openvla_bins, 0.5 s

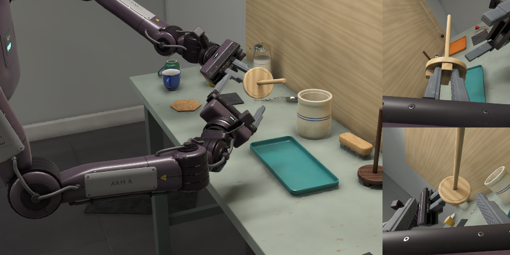R 117 -72 1311, 41 -61 68, 74 66 15, 97. L 138 -121 1395, 61 43 -67, -65 75 -11, 15. Camera 695, -4 -90 -43

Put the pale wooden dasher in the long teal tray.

104 150 90 128 128 128 224 169 192 148 181 111 136 0
